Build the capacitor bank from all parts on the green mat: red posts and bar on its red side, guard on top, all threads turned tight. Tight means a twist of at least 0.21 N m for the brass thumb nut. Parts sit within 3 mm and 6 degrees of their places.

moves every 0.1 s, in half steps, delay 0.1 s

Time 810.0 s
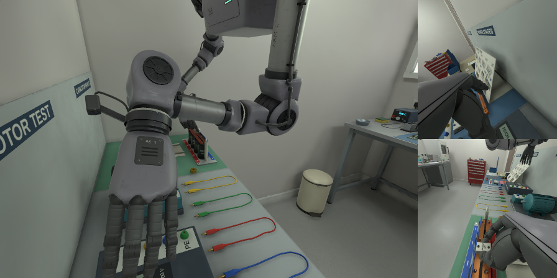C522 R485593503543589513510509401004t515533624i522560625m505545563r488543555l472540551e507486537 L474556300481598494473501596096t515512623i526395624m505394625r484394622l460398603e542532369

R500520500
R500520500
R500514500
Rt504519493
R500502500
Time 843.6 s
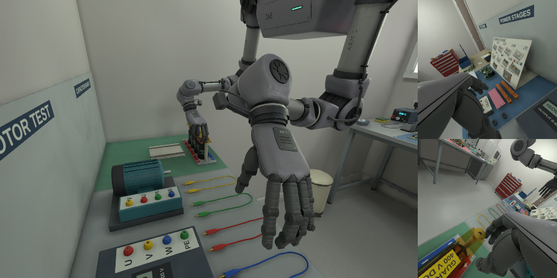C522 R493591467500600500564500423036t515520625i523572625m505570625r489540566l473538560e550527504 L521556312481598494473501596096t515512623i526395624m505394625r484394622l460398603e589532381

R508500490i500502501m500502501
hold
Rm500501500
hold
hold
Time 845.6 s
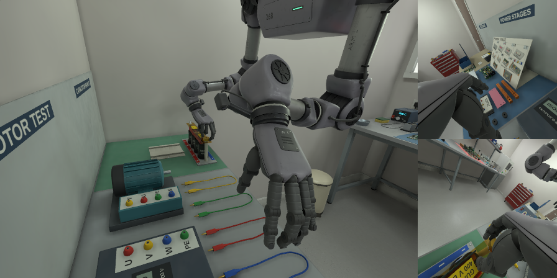C522 R498591474501600500574499433044t516521624i523576625m505584626r489540566l473538560e549525509 L521556311481598494473501596096t515512623i526395624m505394625r484394622l460398603e590531381

R465500462m500488498
R507500456503494503500i499488500m500496499
R548500449500488502500i499489500m500501500
R559502471500492500500i500497500
R542500507i500501500
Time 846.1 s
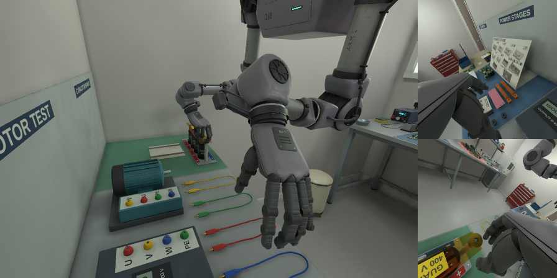C522 R499591462500600499577500436036t515520625i523571626m505572625r489540566l473538560e554529495 L521556311481598494473501596096t515512623i526395624m505394625r484394622l460398603e589532381

R533500532i500503500m500501500
R538500543
R539500549t509504500
R535502548t512511500
R495502544t510515499
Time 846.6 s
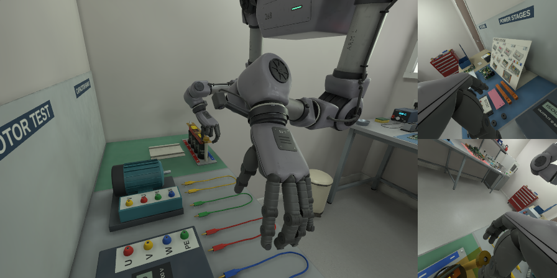C522 R507591471500600500578500437043t513514625i523573626m505573625r489540566l473538560e560524507 L520556312481598494473501596096t515512623i526395624m505394625r484394622l460398603e589532381

R449500546t502504499
R440498527500500500500t499499500
R458500493
R466500466
R455498452
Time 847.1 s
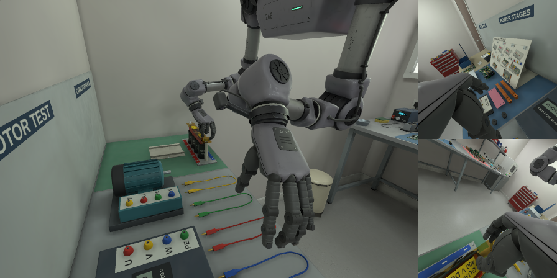C522 R499591475501600500578499437042t516521624i523573626m505582626r489540566l473538560e550524509 L521556312481598494473501596096t515512623i526395624m505394625r484394622l460398603e590531381

R453500455m500490499
R467500462i499493499m500488498
R507500456i499488499m500496499
R549500451i499489499m500501500
R558500473i500497500
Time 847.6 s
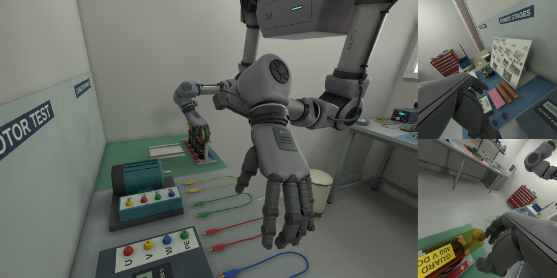C522 R497591463500600500577500437036t515520624i523572625m505571625r489540566l473538560e551529495 L521556311481598494473501596096t515512623i526395624m505394625r484394622l460398603e589532381

R544500507i500501500
R534500534i500503500
R538500543
R539502549
R533502550t512511500
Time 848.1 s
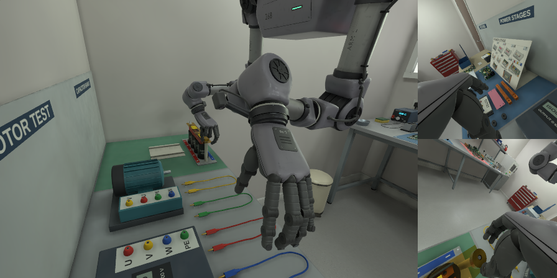C522 R504591467499600500578501437049t504509624i523573625m505573625r489540566l473538560e559526504 L520556311481598494473501596096t515512623i526395624m505394625r484394622l460398603e589532381

R498502549t513516500
R451500547t504505500
R438498526t500499500
R459500492
R474502473t498498500
